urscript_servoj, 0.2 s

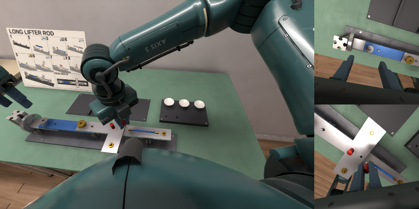R joints 111 4 -106 106 -72 72 62, 328 58 147, -1 0 -100, 56 -83 0, 11. L joints 129 70 -123 106 -77 90 19, 416 368 206, 0 0 -100, -24 -97 0, 57. Torso joints 423. Base. Head -10 50. Camera 105 -13 486, 63 -11 -77, -17 -98 0
servoj([1.9410, 0.0616, -1.8423, 1.8433, -1.2581, 1.2496, 1.0895]) # right
rq_move(229) # right
servoj([2.2600, 1.2139, -2.1555, 1.8553, -1.3403, 1.5750, 0.3266]) # left
rq_move(123) # left
set_torso([0.423])
set_base([0.000, 0.000, 0.0000])
set_head([-0.1734, 0.8728])

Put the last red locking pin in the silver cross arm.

servoj([1.9328, 0.0287, -1.8395, 1.8232, -1.2632, 1.2426, 1.1050]) # right
rq_move(255) # right
set_base([0.000, 0.000, 0.0001])
